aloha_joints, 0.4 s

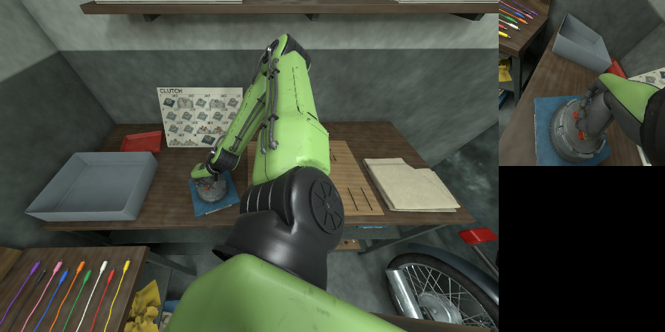R joints -52 109 130 -36 105, 381 -312 96, -1 1 -100, 100 9 -1, 0, tips 17 36 106, 20 55 109, 7 45 70, -10 41 63. Torso joints 772. Base. Head -66 52. Camera 81 -67 670, 25 -56 -79, -91 -41 0
[-0.912, 1.906, 2.271, -0.636, 1.839, 0.00, 0.017, 0.036, 0.106, 0.020, 0.055, 0.109, 0.007, 0.045, 0.070, -0.010, 0.041, 0.063, 0.772, 0.000, 0.000, 0.000, -1.153, 0.909]

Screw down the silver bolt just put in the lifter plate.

[-0.912, 1.899, 2.264, -0.633, 1.833, 0.02, 0.021, 0.034, 0.106, 0.018, 0.059, 0.108, 0.007, 0.045, 0.069, -0.010, 0.041, 0.062, 0.772, 0.000, 0.000, -0.001, -1.152, 0.909]
